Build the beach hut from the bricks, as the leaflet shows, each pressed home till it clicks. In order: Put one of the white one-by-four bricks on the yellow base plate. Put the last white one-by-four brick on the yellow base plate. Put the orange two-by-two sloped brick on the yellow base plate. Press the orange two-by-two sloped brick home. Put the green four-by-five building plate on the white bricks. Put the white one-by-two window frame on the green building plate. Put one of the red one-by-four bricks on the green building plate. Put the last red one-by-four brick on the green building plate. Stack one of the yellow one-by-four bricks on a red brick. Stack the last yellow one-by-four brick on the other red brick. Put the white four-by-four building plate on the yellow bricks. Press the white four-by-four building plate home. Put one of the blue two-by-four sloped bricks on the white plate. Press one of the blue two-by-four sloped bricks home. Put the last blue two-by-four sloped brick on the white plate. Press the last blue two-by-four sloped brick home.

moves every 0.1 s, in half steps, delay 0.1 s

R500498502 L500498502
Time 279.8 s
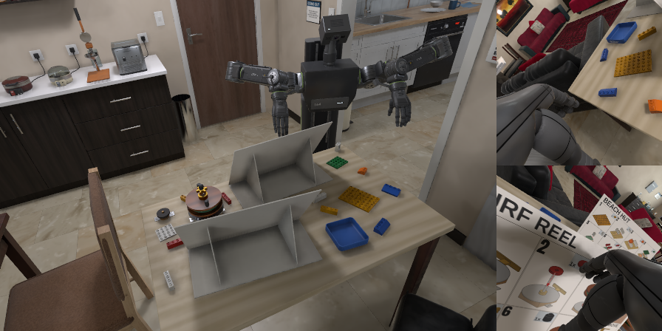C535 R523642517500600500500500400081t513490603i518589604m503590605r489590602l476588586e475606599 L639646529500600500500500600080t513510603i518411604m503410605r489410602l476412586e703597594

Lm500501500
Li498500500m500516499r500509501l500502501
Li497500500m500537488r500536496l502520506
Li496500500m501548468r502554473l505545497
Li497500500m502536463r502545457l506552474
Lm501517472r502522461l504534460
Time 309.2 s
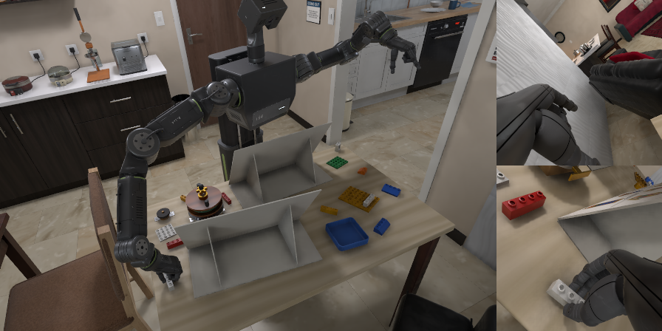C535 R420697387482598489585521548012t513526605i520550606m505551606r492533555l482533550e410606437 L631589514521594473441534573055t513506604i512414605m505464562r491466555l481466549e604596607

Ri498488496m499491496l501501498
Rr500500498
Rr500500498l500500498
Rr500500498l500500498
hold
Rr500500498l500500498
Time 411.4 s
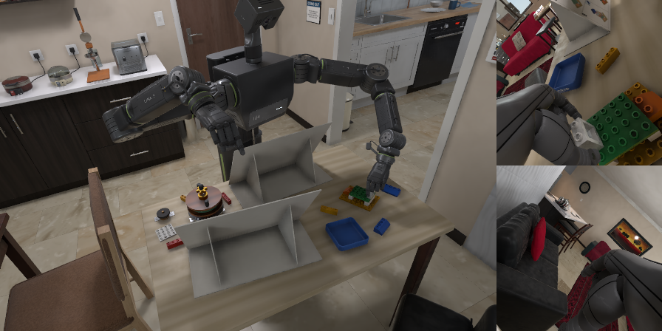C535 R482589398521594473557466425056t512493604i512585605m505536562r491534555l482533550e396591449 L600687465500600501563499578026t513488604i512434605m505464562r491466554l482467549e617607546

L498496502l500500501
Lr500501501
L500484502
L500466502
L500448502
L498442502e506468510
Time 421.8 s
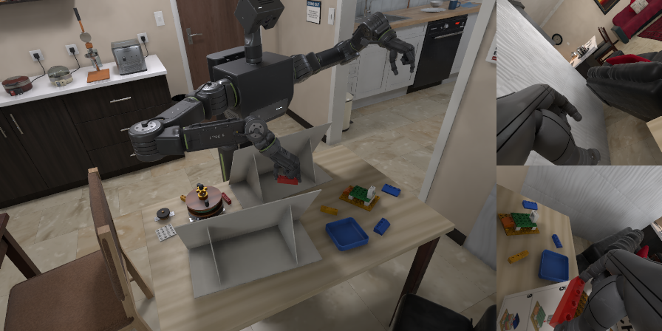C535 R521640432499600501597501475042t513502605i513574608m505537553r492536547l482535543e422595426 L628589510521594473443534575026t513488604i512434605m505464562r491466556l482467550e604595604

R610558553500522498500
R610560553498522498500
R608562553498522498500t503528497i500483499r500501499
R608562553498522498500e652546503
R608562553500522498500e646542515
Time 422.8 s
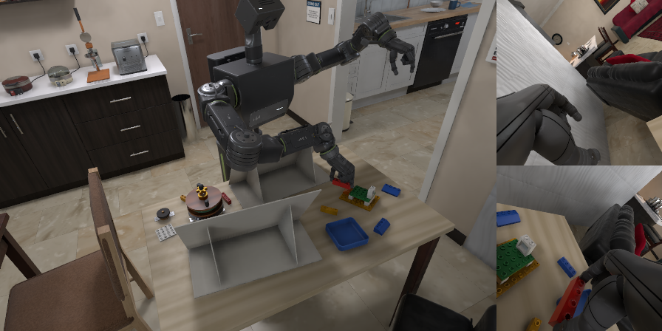C535 R570665454499600501584501445042t514502605i512574607m505537553r492536547l482535542e486606423 L629589510521594473443534575026t513488604i512434605m505464562r491466556l482467550e604595604

R602562547500522498500e607546579
R586568539500518498500t500528497i501484500
R562574529500514500500
R534572516498508500500
R512562506
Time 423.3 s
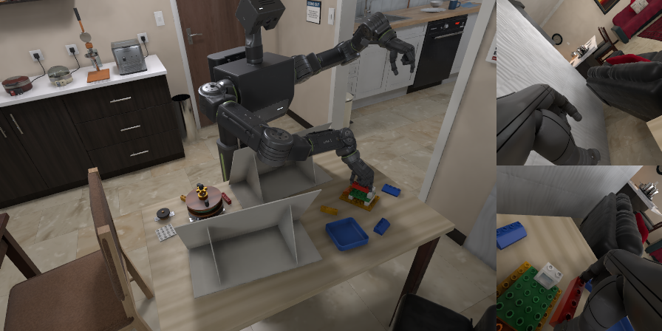C535 R590679463499600502575502434041t513502605i512574607m505537553r492536547l482535542e508614438 L629589510521594473443534575026t513488604i512434605m505464562r491466556l482467550e604595604

R498540498
R494520498
hold
hold
hold
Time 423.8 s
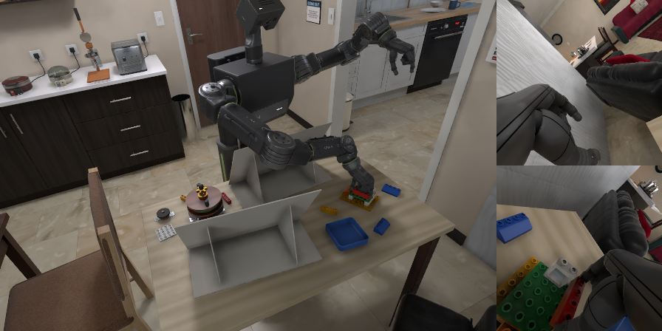C535 R591686463499600501575501434041t513502605i513574607m505537553r492536547l482535542e510619442 L628589510521594473443534575026t513488604i512434605m505464562r491466556l482467550e604595604

hold
hold
R496498498
hold
R496498498
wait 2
R502502506500498498500e498516506
R506506510498498498500e500524512
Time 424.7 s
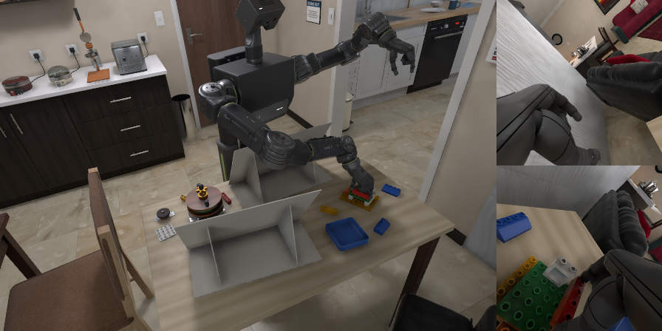C535 R591686463499600501575501434041t513502605i513574607m505537553r492536547l482535542e510620442 L628589510521594473443534575026t513488604i512434605m505464562r491466556l482467550e604595604

R504508510498498498500e498528512
R502508506e496524510
R498508502e494522508
R498508500t500527498i501483500e494522508
R496510500e494524508
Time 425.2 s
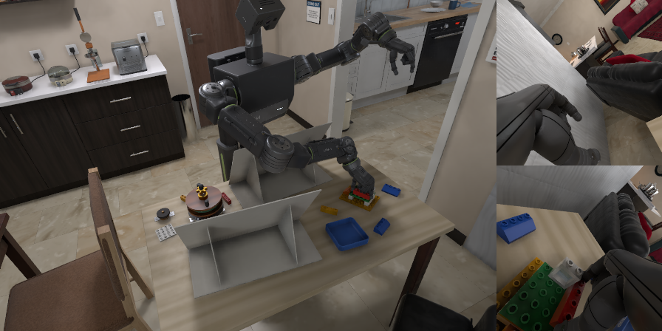C535 R592688464500600500576500435041t513502605i513574607m505537553r492536547l482535542e509624444 L629589510521594473443534575026t513488604i512434605m505464562r491466556l482467550e604595604

R496514500e494524508
R496516500e494524510
R496518500e494524510
Re496518508
hold
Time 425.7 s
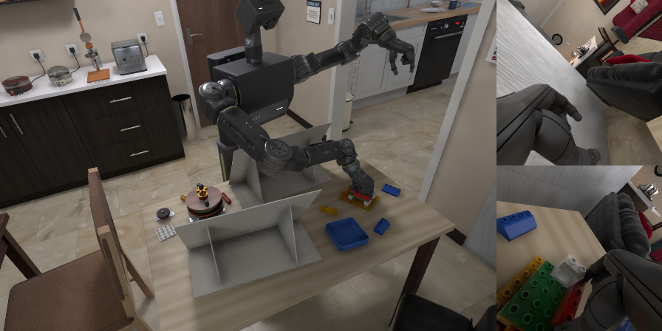C535 R592690464501600500576499435042t512502605i513574607m505537553r492536547l482535542e508629445 L628589510521594473443534575026t513488604i512434605m505464562r491466556l482467550e604595604

R496504500
R496498500
Rt502528497
hold
hold
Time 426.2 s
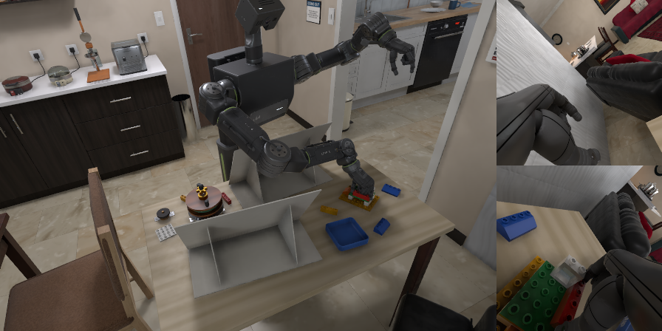C535 R592689464500600500576500434042t512502605i513574607m505537553r492536547l482535542e507630445 L629590510520594473443534575026t513488604i512434605m505464562r491466556l482467550e604595604

Rt502521499i501488500
Rt500507501i500496501
R498498500t500499500i500501500
Rt500499500i500501500
Rt500499500i500502500
Rt500498500i500502499
Ri500502499
Ri500503499
hold
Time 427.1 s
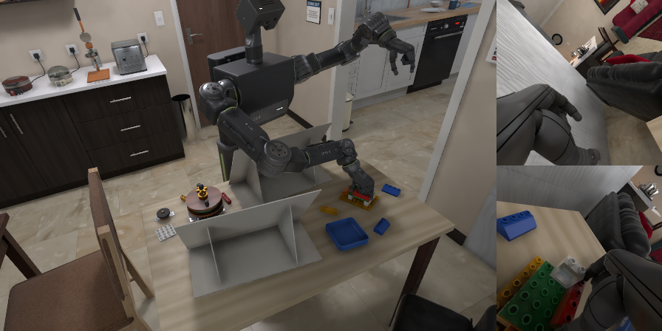C535 R592689464500600500576500435046t512498604i513575607m505537553r492536547l482535542e507629445 L628589510521594473443534575026t513488604i512434605m505464562r491466556l482467550e604595604

hold
Ri500505499
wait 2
Rt500498500i500502499m500500501r500499501l500500501
Rt500496500i499504499m500499505l500499503
Ri500506499m500498506r500498505l500498505
Ri500507498m500499506r500499504l500499504
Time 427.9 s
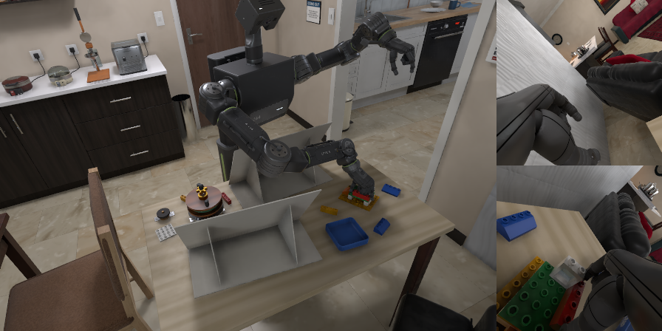C535 R592689464500600500576500435051t512495604i513578607m505537556r492535548l482534544e507629445 L628589510521594473443534575026t513488604i512434605m505464562r491466556l482467550e604595604

Rt501499500i500505499m500500505l500500502
Rr500499504l501500501
R498496500r500499504l501500501
R498494500i500501500
R496480500l500500501
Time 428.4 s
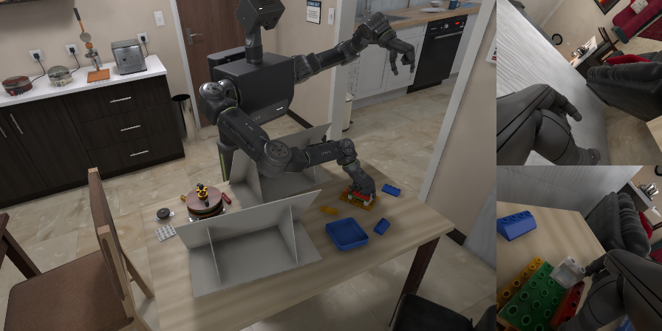C535 R592689464500600500576500435055t513493604i513585605m505536562r492533554l482533548e507629445 L628589510521594473443534575026t513488604i512434605m505464562r491466556l482467550e604595604

R496466500l500500501
R498446500l500500501e506468486
R498434500l500500501e512448482
R498438500l500500501e514442482
R496450500e512450486
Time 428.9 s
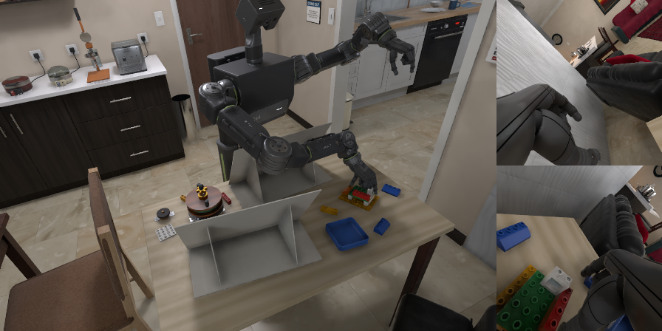C535 R592680464501600500576499435056t513493604i513586605m505536562r492533555l482533549e508625443 L628589510521594473443534575026t513488604i512434605m505464562r491466556l482467550e604595604

R496472500
R498486500
hold
hold
hold
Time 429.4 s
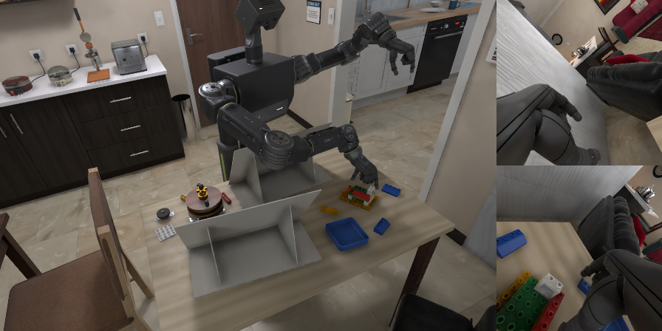C535 R592675464500600500576500435056t513493604i513586605m505536562r492533555l482533550e509618441 L628589510521594473443534575026t513488604i512434605m505464562r491466556l482467550e604595604

R480486490500500498500e492480484
R462470480498502498500e480456466
R436450463496504496500e462424444
R418436451496504494500e451396438
R404426443494504494500e439370437
R397422441494506496500e432356449
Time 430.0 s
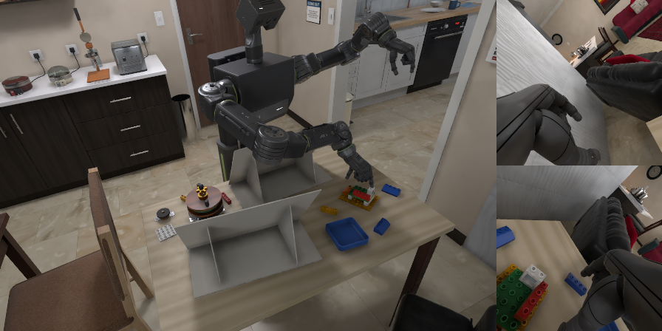C535 R584668459503600498575496434056t513493604i513585605m505536562r492533555l482533550e503608433 L629589510520594473443534575026t513488604i512434605m505464562r491466556l482467550e604595604

R395420439494506496500e422358461
R395420439496506496500e406384465
R395420439496506496500e390412467
R395420439494506496500e380438471
R395422439494506496500e374450479
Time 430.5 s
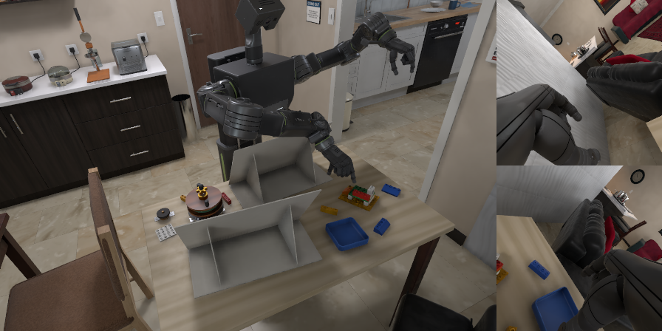C535 R562652446508599493572490431056t513493604i513585605m505536562r492533555l482533550e485581423 L629589510520594473443534575026t513488604i512434605m505464562r491466556l482467550e604595604

R395422439494506496500e362458485
R395422439494506496500e356466495
R395420441494506494500e348478505
R395420441494506494500e346488517
R395420439494506494500e342502527
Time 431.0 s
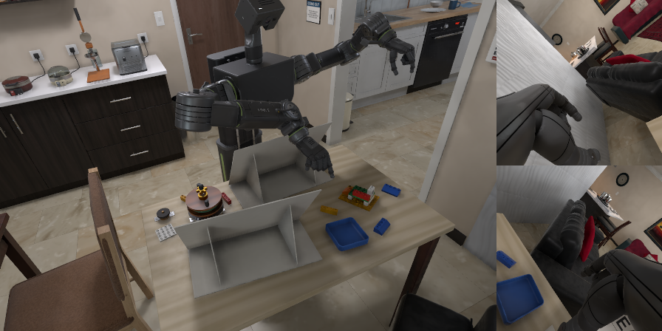C535 R541635433512599488568483429056t513493604i513585605m505536562r492533555l482533550e455573421 L628589510520594473443534575026t513488604i512434605m505464562r491466556l482467550e604595604

R395422439494506496500e348512537
R397422439492506496500
R397422441492506496500
R397422441492506496500
R397422439494506494500
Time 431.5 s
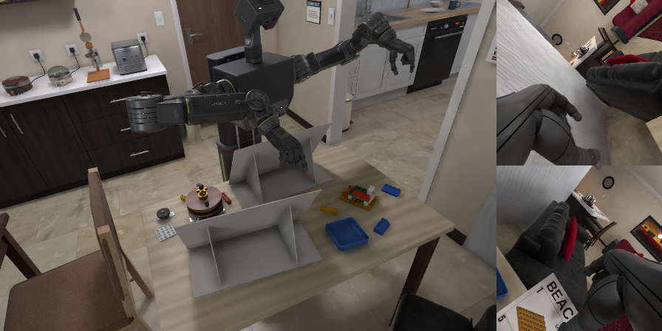C535 R517616419516597482564476427056t513493604i513585605m505536562r492533555l482533550e417579431 L628589510520594473443534575026t513488604i512434605m505464562r491466556l482467550e604595604

R395420439494506494500
R395420439492506494500
R397420439492506496500
R399424441492506496500
R406428447494506496500
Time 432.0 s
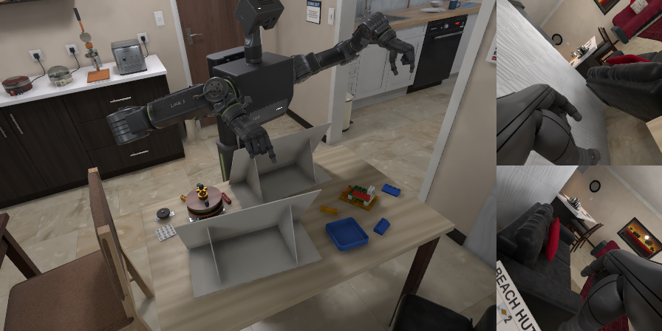C535 R497601407519595477560470426056t513493604i513585605m505536562r492533555l482533550e403590441 L628589510521594473443534575026t513488604i512434605m505464562r491466556l482467550e604595604

R422442457494504496500
R442456468
R466474482
R484488492498502500500
hold
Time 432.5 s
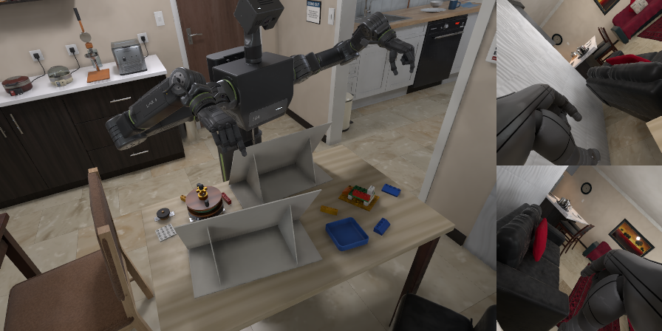C535 R482590398521594474558466426056t513493604i513585605m505536562r492533555l482533550e398596446 L628589510521594473443534575026t513488604i512434605m505464562r491466556l482467550e604595604

hold
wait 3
R500498502
R500498504
hold
hold
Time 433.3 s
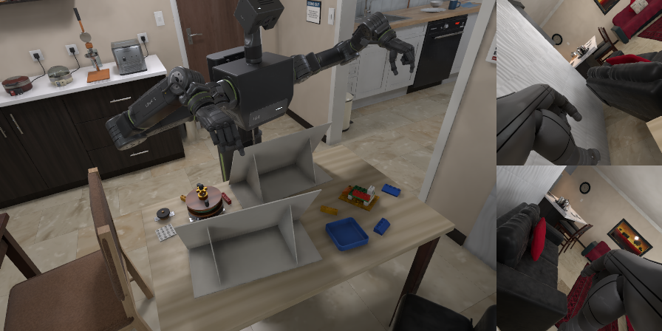C535 R482589398521594473557466425056t513493604i513585605m505536562r492533555l482533550e398596446 L628589510521594473443534575026t513488604i512434605m505464562r491466556l482467550e604595604

hold
hold
B495498500
B487495500
R496498504 B476490501
B466486501
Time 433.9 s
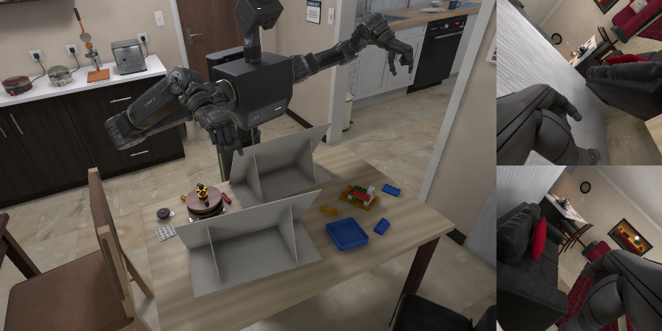C535 R480590399520594473557466425056t513493604i513585605m505536562r492533555l482533550e396596447 L626590511520594473443533575026t513488604i512434605m505464562r491466556l482467550e602595605

B457483502
B450480502
B444477502
B439475502
B436474502
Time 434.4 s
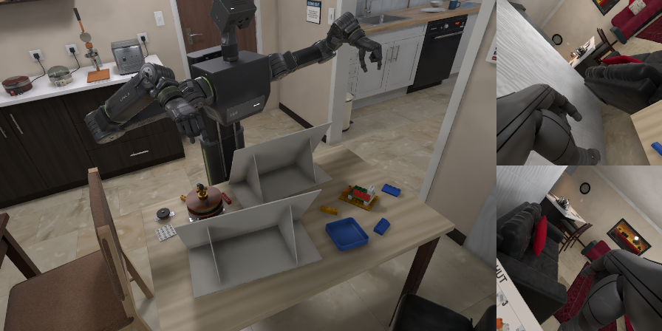C535 R457589413521594473558466426056t513493604i513585605m505536562r492533555l482533550e376596459 L603589526521594473442534574026t513488604i512434605m505464562r491466556l482467550e581595618

B434473502
B434473502
B435474502
B438475502
B443477502
